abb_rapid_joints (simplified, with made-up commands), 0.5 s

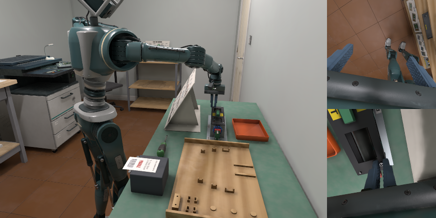R joints 84 42 -106 66 -86 70 166, 560 -327 89, 0 0 -100, -60 80 0, 8. L joints -31 114 31 121 107 -78 42, 367 327 270, 0 0 -100, 0 -100 0, 110. Torso joints 510. Base. Camera -432 -1116 532, 58 74 -35, 78 -62 -1
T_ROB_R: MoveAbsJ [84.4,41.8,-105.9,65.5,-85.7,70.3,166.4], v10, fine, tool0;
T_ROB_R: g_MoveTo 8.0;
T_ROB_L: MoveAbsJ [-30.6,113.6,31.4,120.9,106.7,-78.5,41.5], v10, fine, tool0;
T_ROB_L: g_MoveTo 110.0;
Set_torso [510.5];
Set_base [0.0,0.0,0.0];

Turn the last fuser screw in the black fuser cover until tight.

T_ROB_R: MoveAbsJ [84.3,41.8,-105.9,65.5,-85.7,70.2,165.5], v10, fine, tool0;
T_ROB_R: g_MoveTo 23.0;
Set_base [-0.2,-0.1,0.0];
